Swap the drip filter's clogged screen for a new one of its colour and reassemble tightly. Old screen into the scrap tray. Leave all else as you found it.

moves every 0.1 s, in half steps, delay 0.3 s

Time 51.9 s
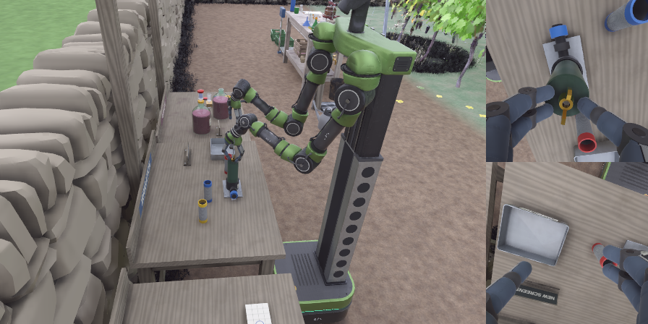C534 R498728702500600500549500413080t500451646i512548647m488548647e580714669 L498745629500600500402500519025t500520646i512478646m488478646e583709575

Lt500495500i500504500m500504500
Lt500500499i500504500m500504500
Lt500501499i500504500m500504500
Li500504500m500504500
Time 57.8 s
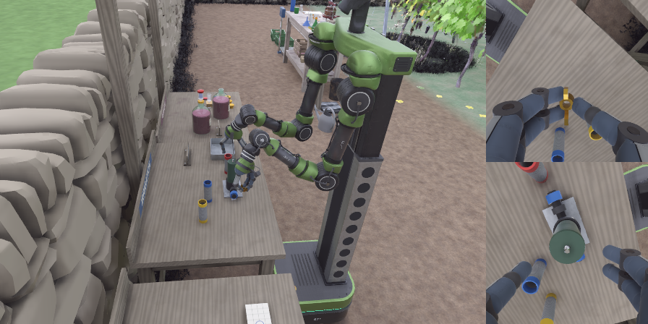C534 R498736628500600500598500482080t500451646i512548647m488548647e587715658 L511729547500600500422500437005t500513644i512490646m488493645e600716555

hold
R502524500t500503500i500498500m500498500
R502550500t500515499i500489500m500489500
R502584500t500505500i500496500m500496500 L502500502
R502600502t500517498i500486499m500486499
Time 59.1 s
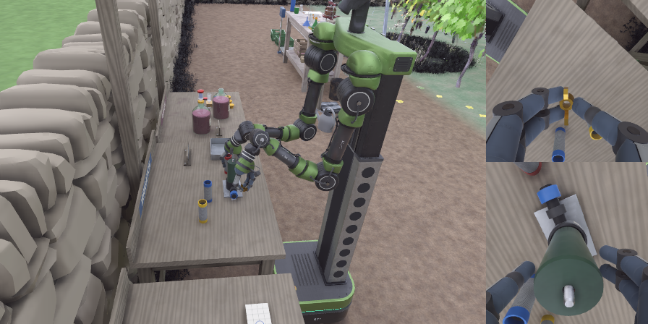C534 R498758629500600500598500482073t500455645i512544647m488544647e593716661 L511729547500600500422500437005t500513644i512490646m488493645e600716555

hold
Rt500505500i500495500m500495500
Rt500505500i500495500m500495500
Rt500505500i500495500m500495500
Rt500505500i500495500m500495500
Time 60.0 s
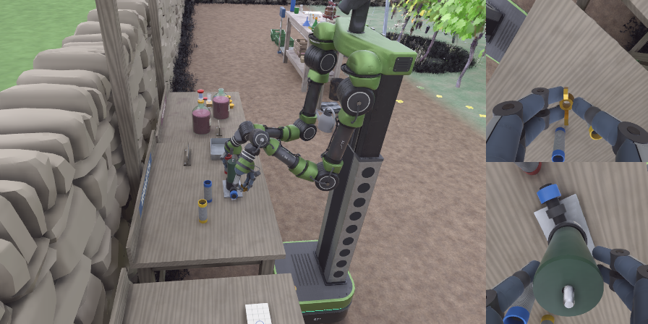C534 R498758628500600500598500482055t500464645i512536647m488536647e593716661 L511729547500600500422500437005t500513644i512490646m488493645e600716555

Rt500514497i500490498m500491498
Rt500522494i500484497m500485497
R502492500t500523493i500483496m500484496 Lt500490496i500514493
R502476500t500522494i500482496m500482496
R502452500
R502426500
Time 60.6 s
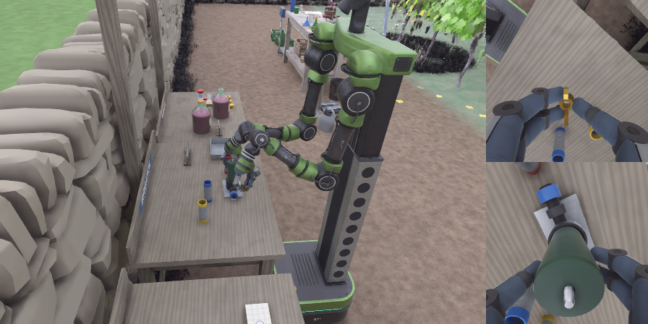C534 R498758628500600500598500482050t500467645i512534646m488533647e593716661 L511729547500600500422500437005t500513644i512490646m488493645e600716555

R502400502
R502376502
R500360502
R498354500
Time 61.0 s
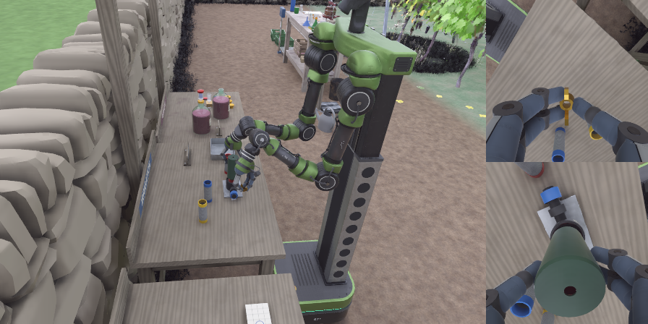C534 R498749628500600500598500482049t500467645i512534646m488534647e592716660 L511729547500600500422500437005t500514644i512491646m488493645e600716555

R479370512500502500500
R445402533500506500500
R411444555500510500500
R390482569500516498500
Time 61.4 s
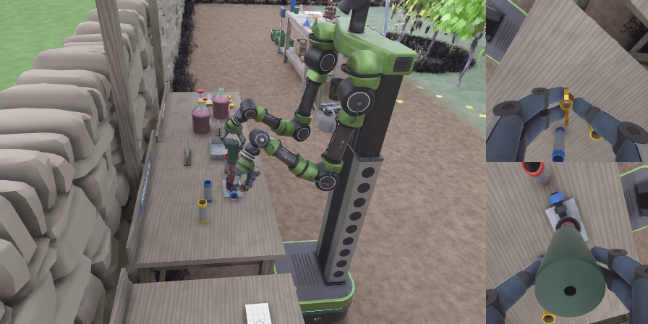C534 R497725629500600500598500482049t500467644i512534646m488534647e584715657 L511729547500600500422500437005t500514644i512491646m488493645e600716555

R386520571500520500500
R394556564500522500500
R413588552500522502500
R439614538500522502500
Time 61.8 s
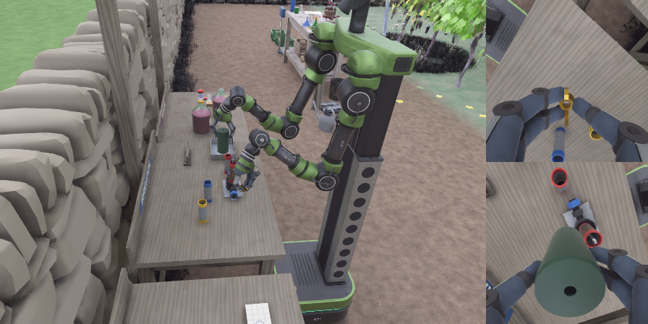C534 R482716638501600500597499475049t500467645i512534646m488534647e568710654 L511729547500600500422500437005t500514644i512491646m488493645e600716555

R464632523500518502500
R485644511500514502500
R496648504
R504646500
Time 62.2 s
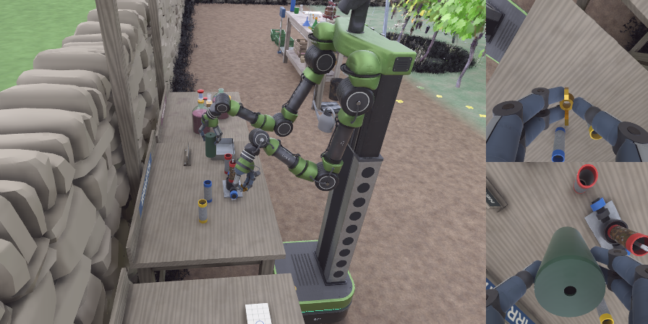C534 R466735647501600500592499461049t500467645i512534646m488534647e562708656 L511729547500600500422500437005t500514644i512491646m488493645e600716555

R506632497
R506612497
R506584497
R504558500
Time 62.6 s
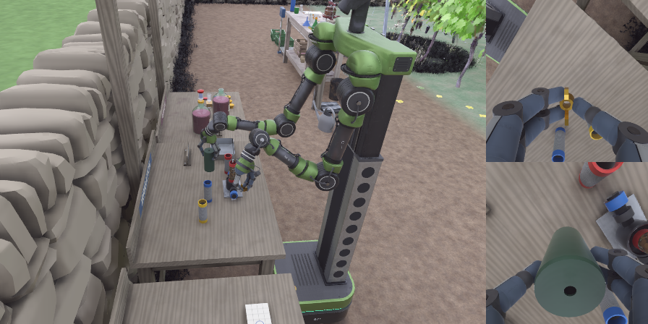C534 R465757648501600500591499458049t500467645i512534646m488534647e565709657 L511729547500600500422500437005t500514644i512491646m488493645e600716555

R504534500500500502500
hold
hold
hold
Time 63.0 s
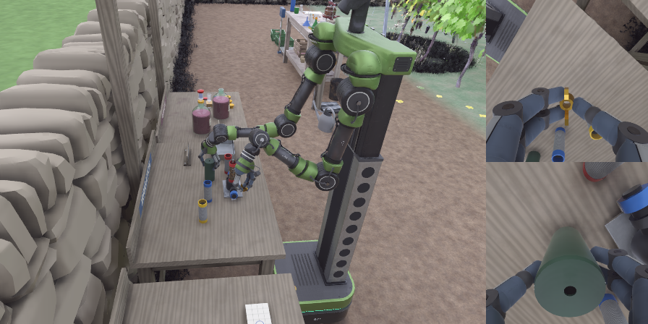C534 R465772648501600500591499458049t500467644i512534646m488534647e566710657 L511729547500600500422500437005t500514644i512491646m488493645e600716555

R502500500t500516496i500486497m500486497
Rt500505499i500495499m500495499
Rt500499500i500501500m500501500
Rt500498500i500502500m500502500
Rt500498500i500503500m500503500
Rt500497500i500504500m500504500
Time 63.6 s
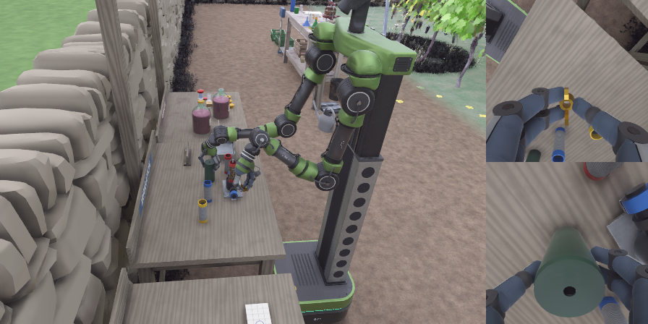C534 R465773647500600500591500458051t500466644i512534646m488534647e566710657 L511729547500600500422500437005t500514644i512491646m488493645e600716555

Rt500492500i500507500m500507500
Rt500493501i500505500m500505500
hold
hold
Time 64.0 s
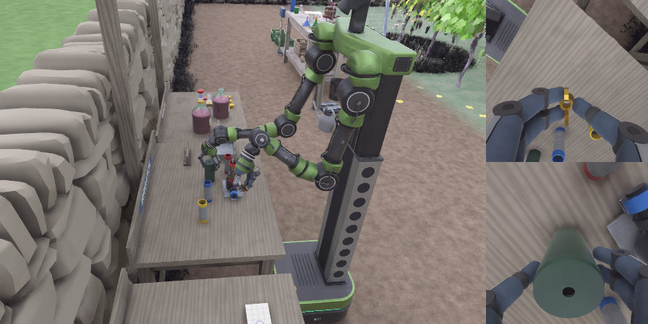C534 R465773647500600500591500458058t500463645i512538646m488538647e566710657 L511729547500600500422500437005t500514644i512491646m488493645e600716555

R502494500
R502476500
R502452500
R502422500
R502396500
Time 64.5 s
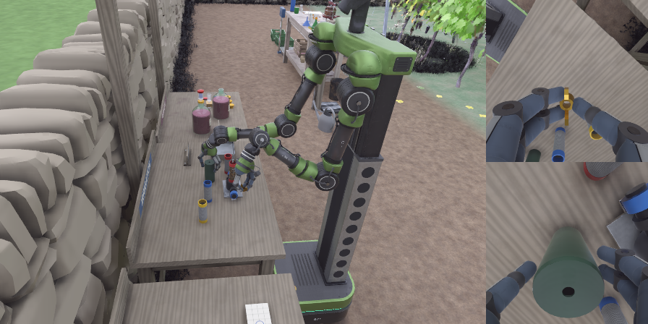C534 R465773647500600500591500458068t500457645i512542646m488541647e566710657 L511729547500600500422500437005t500514644i512491646m488493645e600716555

R502380500
R506376497500496500500
R519380490500490500500
R538390478500484498500
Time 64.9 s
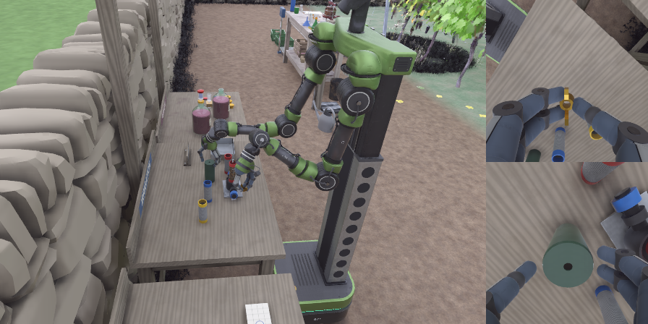C534 R465761647500600500591500458068t500456645i512542646m488541647e566710657 L511729547500600500422500437005t500514644i512491646m488493645e600716555

R567418464502478498500 Lm500506498
R592448449500474498500
R607476442500474500500
R611492439500476500500
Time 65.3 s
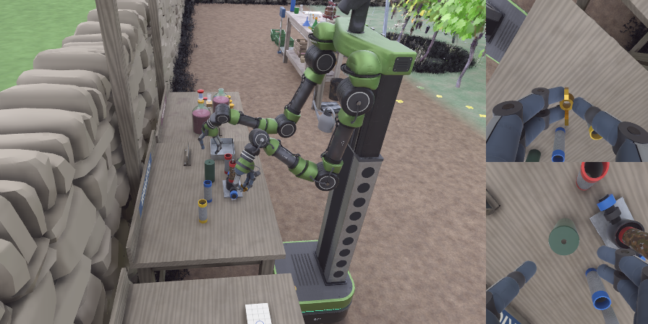C534 R468740646499600500593500462068t500456645i512542646m488541647e566710657 L511729547500600500422500437005t500514644i512491646m488493645e600716555

R605516440500482500500
R593536447
R565564464500496498500
R536580480
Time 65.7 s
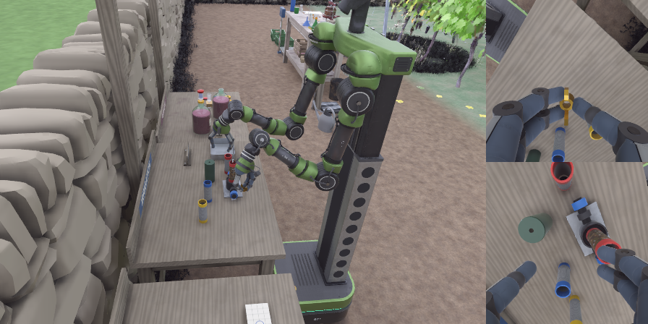C534 R485734636499600500597501477068t500456645i512542646m488541647e577713657 L511729547500600500422500437005t500514644i512491646m488492646e600716555

R515580493
R506564499
R502538502
hold
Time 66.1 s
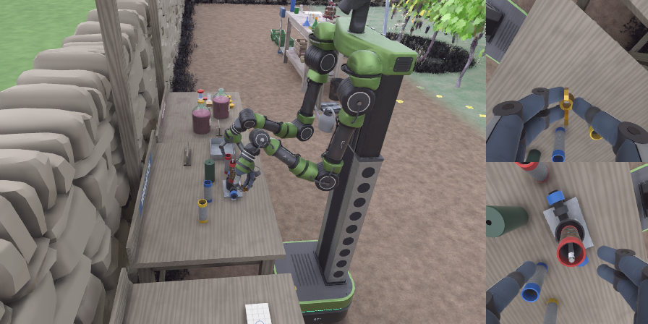C534 R497743629500600501598500481068t500456645i512542646m488541647e589716659 L511729547500600500422500437005t500514644i512491646m488492646e600716555

hold
hold
hold
R502498500t500505500i500495500m500495500
